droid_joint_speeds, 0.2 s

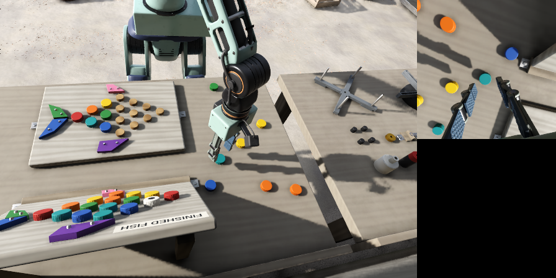R joints 5 47 27 95 -27 45 1, 538 134 61, -1 0 -100, 55 -84 -1, 48. Torso joints 350. Base. Camera 868 -23 639, -53 18 -83, 14 98 13

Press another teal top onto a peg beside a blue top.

[-0.06, 0.07, -0.02, -0.08, -0.01, 0.01, 0.03, 0.65, 0.000, 0.000, 0.000, 0.00]
